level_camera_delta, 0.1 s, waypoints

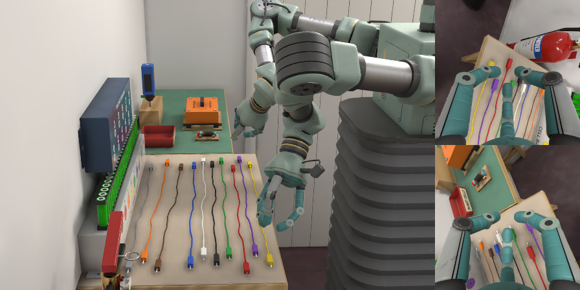R 67 545 1486, -32 74 59, 35 67 -66, 26, tips 0 -22 147, 18 10 146, -18 10 146. L 110 545 946, -33 74 -58, -37 -67 -64, 26, tips 0 21 146, 18 -10 146, -18 -10 146. Base. Camera 635, 0 37 93, 100 0 0

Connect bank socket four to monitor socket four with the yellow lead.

R523544444500498500501t500500499i500500500m500500500 L497544505500508500501t500500500i500500500m500500500 B500500500
